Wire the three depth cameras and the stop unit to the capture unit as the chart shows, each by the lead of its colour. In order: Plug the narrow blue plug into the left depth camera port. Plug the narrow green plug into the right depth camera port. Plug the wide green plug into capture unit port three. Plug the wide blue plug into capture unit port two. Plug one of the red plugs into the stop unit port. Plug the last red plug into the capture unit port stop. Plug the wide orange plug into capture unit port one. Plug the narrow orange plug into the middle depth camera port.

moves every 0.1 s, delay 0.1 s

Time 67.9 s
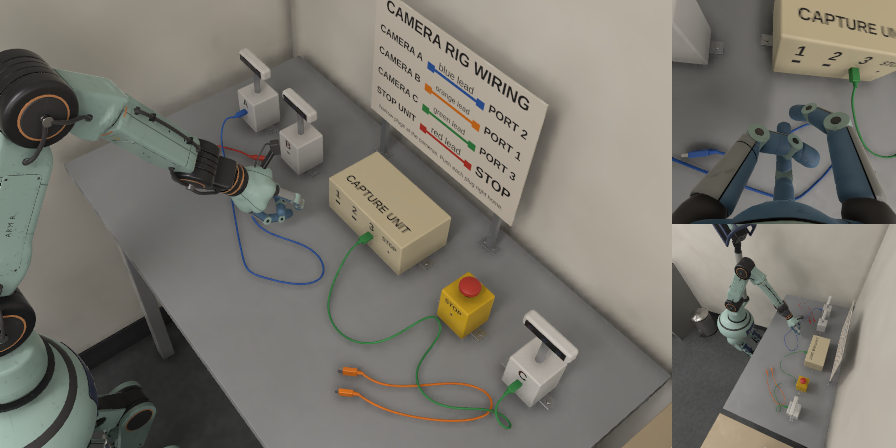C550 R474771487557577530527517405023t500528603i513508646m487507647e397656431

R480503509502481522500
R481504509500481522500
R483506509499481522500
R485508509498481522500
R488508509497482520500
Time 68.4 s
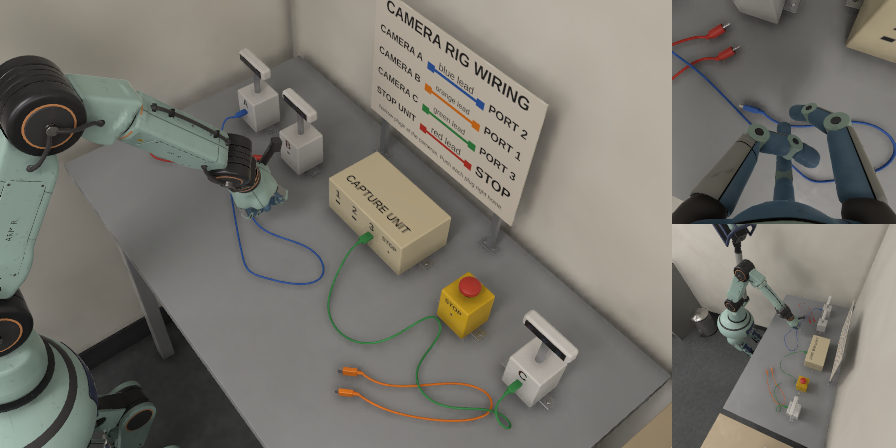C550 R461774492508590543547535419023t500529602i513508646m487507647e402658430

R490508508496484517500
R493509506497488512500
R496509505498492508500
R498505503499495505500
hold
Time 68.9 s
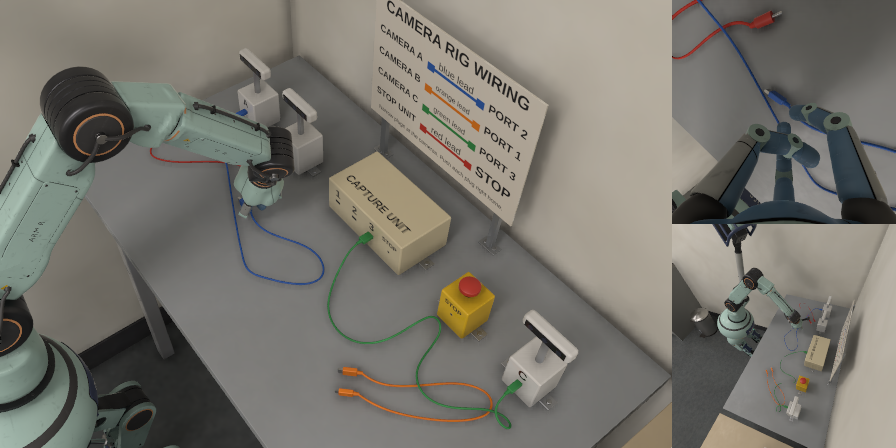C550 R454778496473589536556545430023t500528603i513508646m487507647e414668437

hold
hold
hold
hold
R496505506500499500500
R492509511500498499500
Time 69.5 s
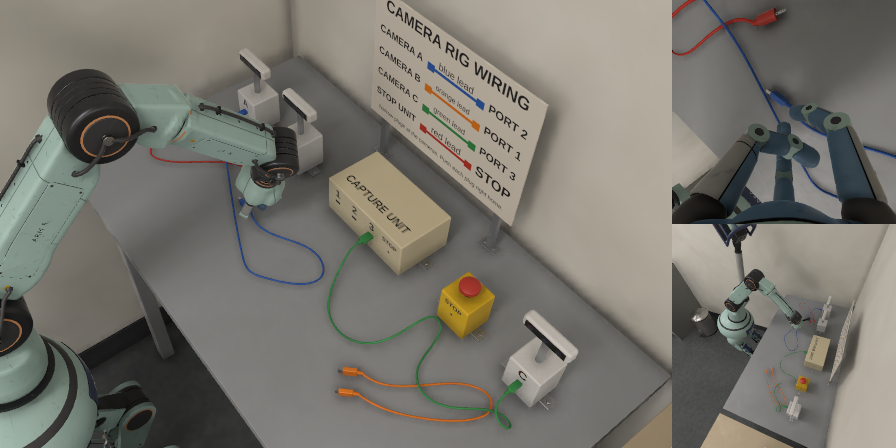C550 R454779496471589535557546431023t500528603i513508646m487507647e415669437

R494512509
R497512503500499500500
R499512501
R500509501
R500505500
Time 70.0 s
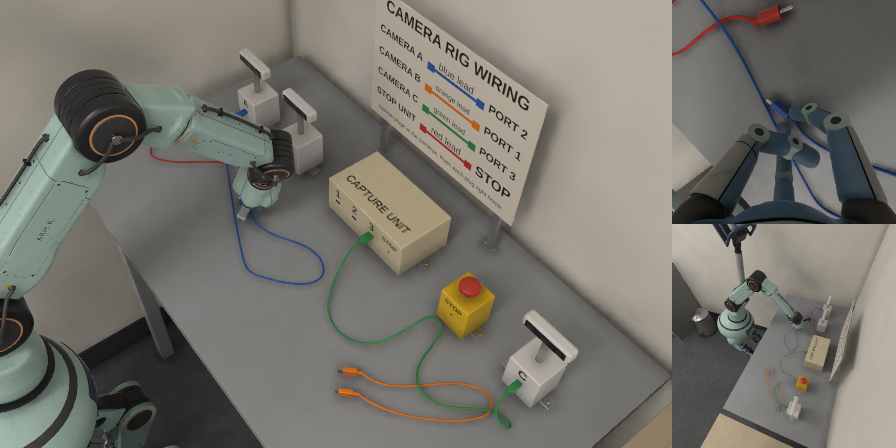C550 R452785499470589534558545433023t500529602i513508646m487507647e416672440

hold
hold
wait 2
Ri488492495m512493494
hold
Rm511494495
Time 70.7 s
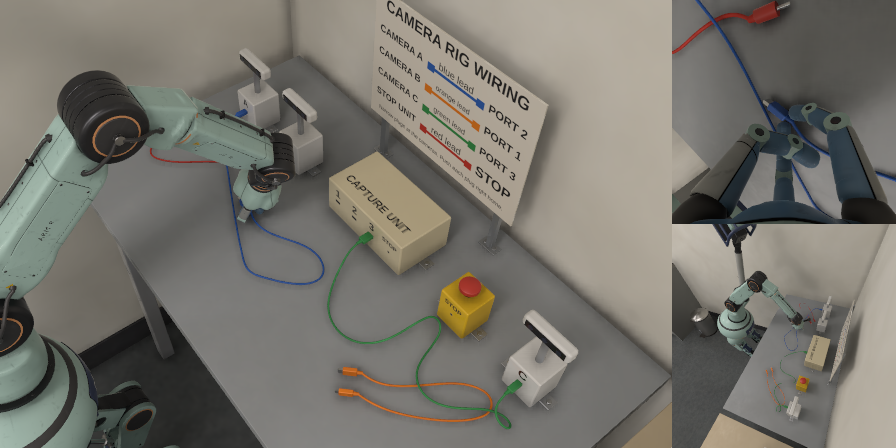C550 R452786499471589534558545433021t500529602i512507646m488507646e417673441

Ri490495496m510495496
Ri485496493m515495493
Ri483497491m517496490
Rt500500498i479498488m520497487
Ri477500487m522499487
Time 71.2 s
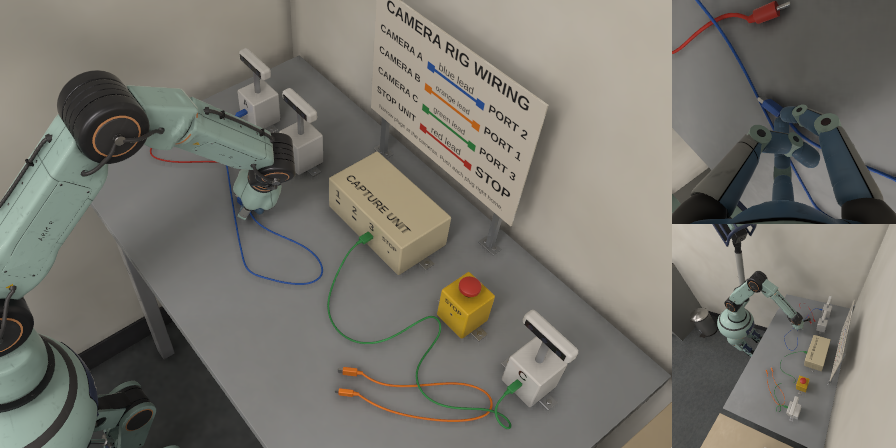C550 R452786499471589534558545433011t500528603i507500645m494500645e417673441

Rt500500499i476502486m523501486
hold
hold
hold
R501492499501503497500
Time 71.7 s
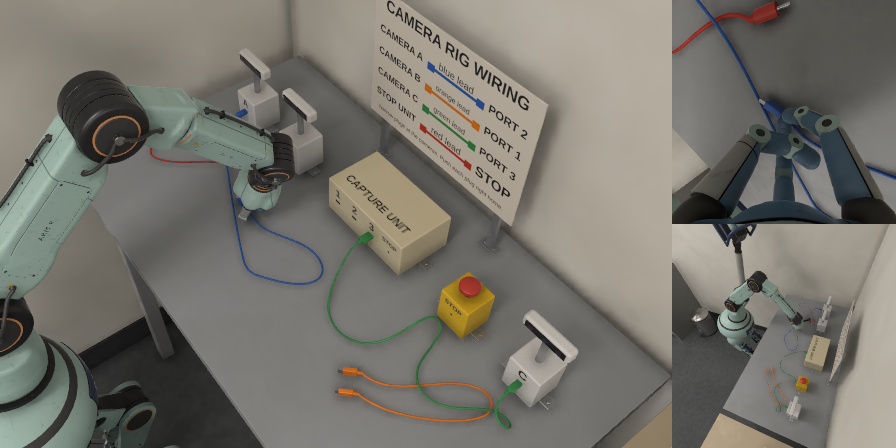C550 R452786499471589534558545433012t500529601i506503645m494503645e417673441

R502484496502507493500
R503481492503513489500
R506482489503518485500
R508485486503520483500
R510487485502520483500
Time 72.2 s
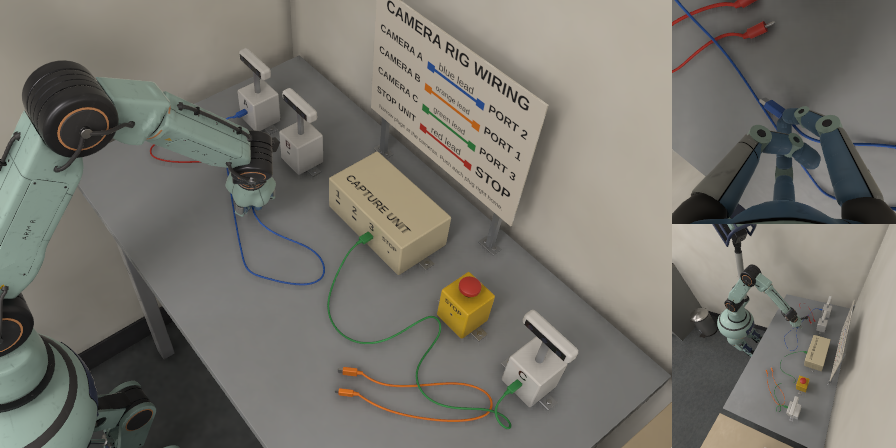C550 R454779496492591541552539424012t500528601i506504645m494504645e407663434

R512488483501521483500
R513490482501521482500
R514493481500521481500
R515494481499521481500t500500502i491494493m509494493
R516496481498520481500i488493491m511492491
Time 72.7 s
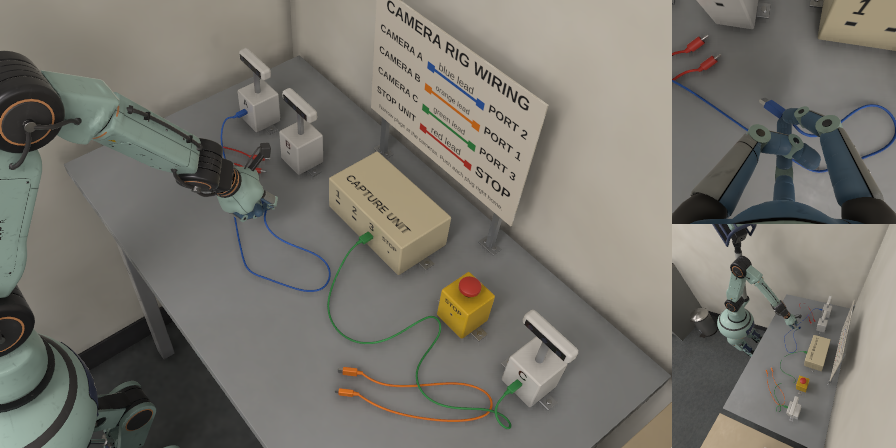C550 R462773486538585537529528408012t500529601i506504645m494504645e394654428

R517498479496520481500t500500501i486492489m514491489
R518499480495520480500i482494488m517494488
R518501482494519481500t500500499i479498487m520497487
R519502483493519480500t500499498i477502486m522501486
R518503485492518480500
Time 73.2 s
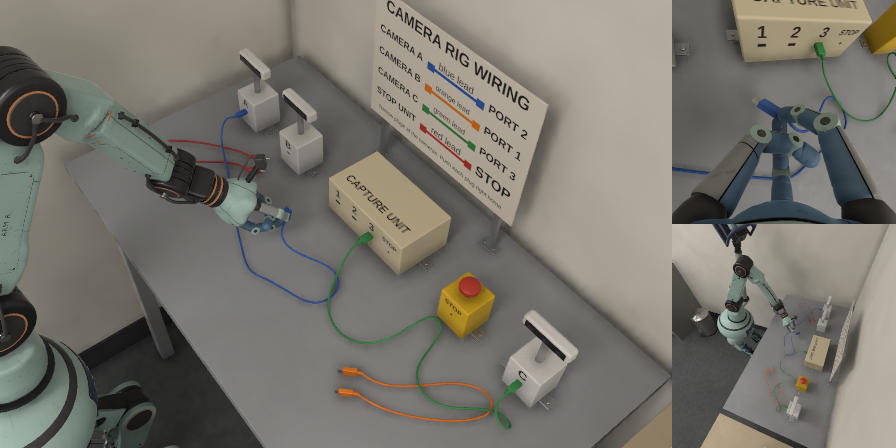C550 R473770474574566511501515401012t500529602i506497643m494497643e395656433

R518504486491518480500
R518505487490517480500i491502496m510502496
R517507490490517479500t500500501i487502494m515501493
R516509492491517480500i482501491m519501490
R514510494492515481500i479500488m521500488
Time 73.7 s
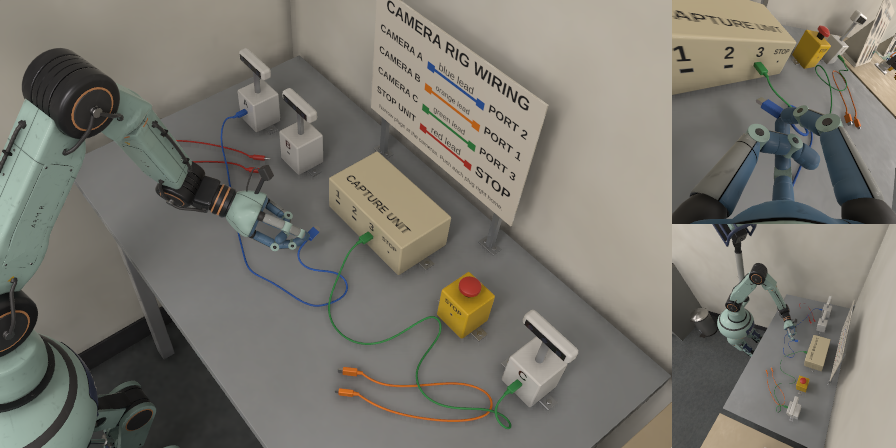C550 R483771465591534474471504404011t500528601i506502644m494502644e406671451

R512510497493512484500t500501501i478500487m522499487
R510510500495509487500m522499487
R508510501497506491500
R505506501499503495500
hold
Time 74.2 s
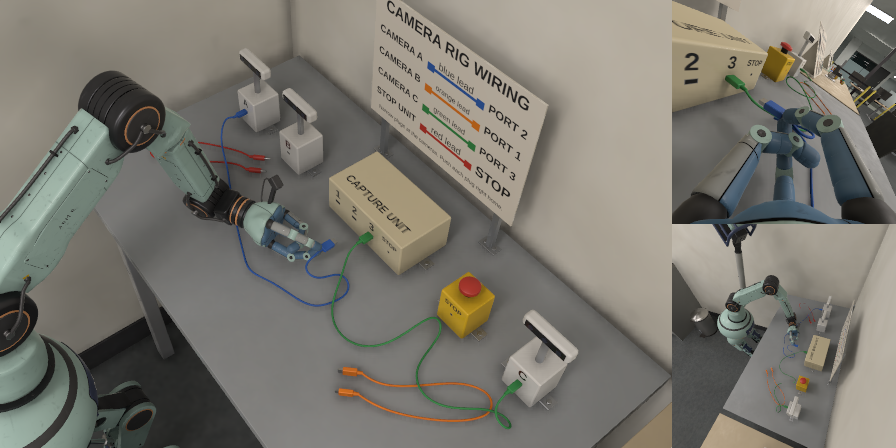C550 R489775463588506453452503412013t500529602i506504645m494504645e415692464

R500500500500500500500
hold
hold
hold
hold
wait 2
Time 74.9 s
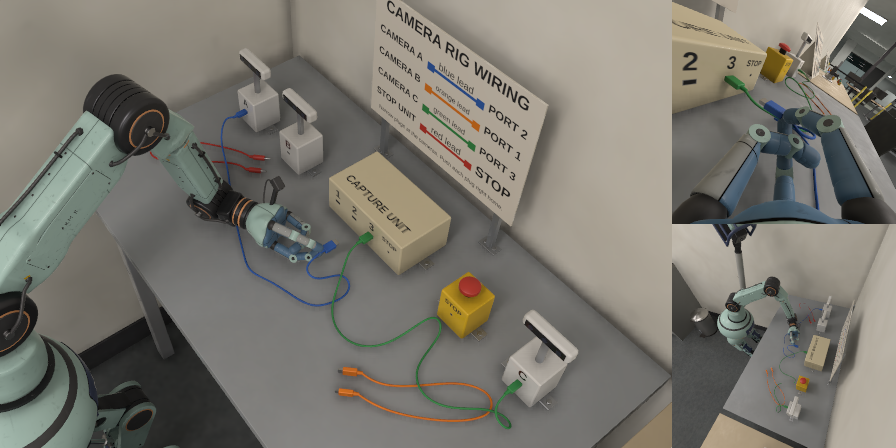C550 R489776463588504452452504412013t500529602i506504645m494504645e416693464

hold
hold
R505503512500501500500
R510505524499502500500
R512506529499503500500
R512506530499503500500
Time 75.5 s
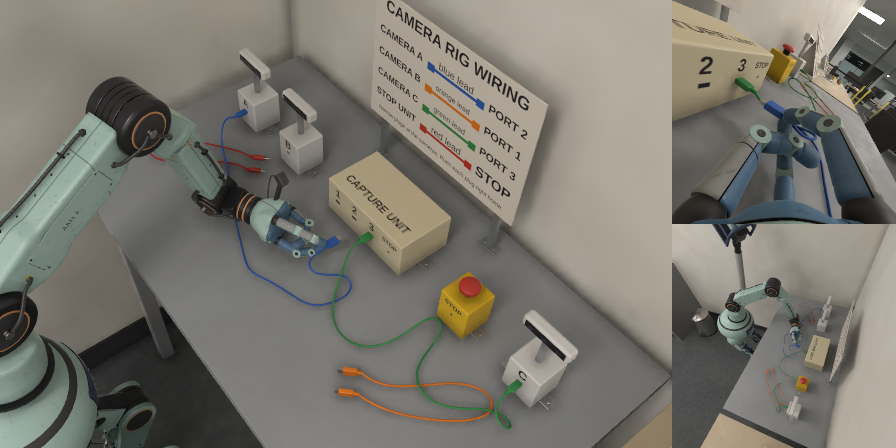C550 R491777468587504450450503413013t500529602i506504645m494504645e416696467

R510505527499502500500
R507504520
R504502511500500500500
hold
hold
